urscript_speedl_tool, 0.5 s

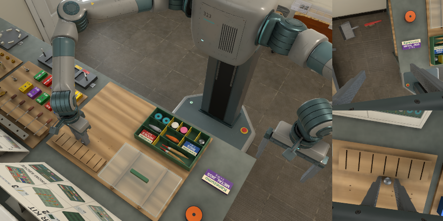R -359 1023 577, 0 100 0, -82 0 57, 36. L 333 795 354, 0 100 0, -82 0 57, 128. Base. Camera 1053, -1 82 57, 100 1 0

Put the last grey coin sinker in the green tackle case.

speedl(in_tool([0.000, 0.000, 0.009, 0.00, 0.00, 0.00]), a=5) # right
rq_move(184) # right
speedl(in_tool([0.000, 0.000, 0.000, 0.00, 0.00, 0.00]), a=5) # left
rq_move(0) # left
set_base([0.000, 0.000, 0.000])
